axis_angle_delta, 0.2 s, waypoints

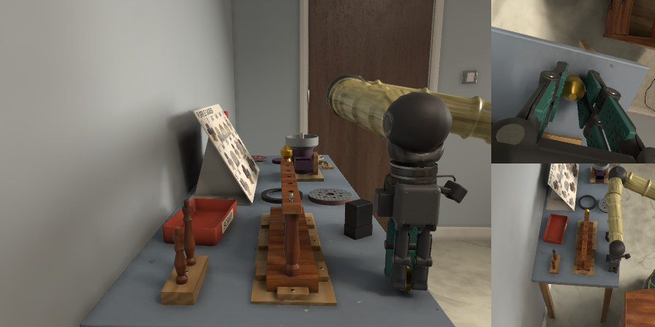R 555 88 35, 0 0 -100, 8 100 0, 24. Camera 759 612 321, 7 -98 -21, -100 -7 -3

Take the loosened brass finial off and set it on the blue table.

position: -0.1 0.0 -0.7; rotation: 0.00 0.00 -1.00 3.0; gripper: 1.5
